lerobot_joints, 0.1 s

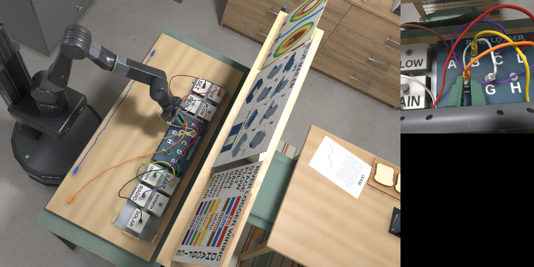R joints -19 32 77 -18 39 30, 697 109 89, 58 -1 -82, -1 -100 0, 11. Torso joints 305. Base. Camera 859 -644 1667, -4 43 -90, 90 41 16
{"j1.pos": -19.1, "j2.pos": 31.8, "j3.pos": 77.0, "j4.pos": -17.9, "j5.pos": 38.9, "j6.pos": 30.4, "grip.pos": 10, "t1.pos": 304.9, "forward.pos": 0.0, "left.pos": 0.0, "turn_left.pos": 0.0}

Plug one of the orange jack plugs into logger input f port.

{"j1.pos": -19.9, "j2.pos": 31.5, "j3.pos": 77.5, "j4.pos": -18.5, "j5.pos": 39.0, "j6.pos": 31.6, "grip.pos": 0, "t1.pos": 304.9, "forward.pos": 0.0, "left.pos": 0.0, "turn_left.pos": 0.0}
